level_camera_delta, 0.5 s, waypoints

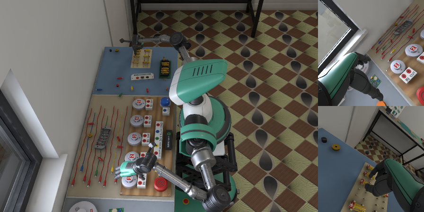R -226 1516 1797, -8 100 1, 5 -1 100, 9, tips 15 30 125, 15 64 125, 6 44 74, -10 40 66, -21 40 60. L -178 1319 688, 0 100 0, 95 0 -31, 96, tips 15 12 123, 21 -106 124, 4 -106 125, -13 -107 122, -28 -104 102. Base. Camera 1563, -3 77 64, 100 4 0

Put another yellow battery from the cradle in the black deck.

R505530499499500500501t501500500i500500500m500500500r500500499l500500500 L501500500 B500500500
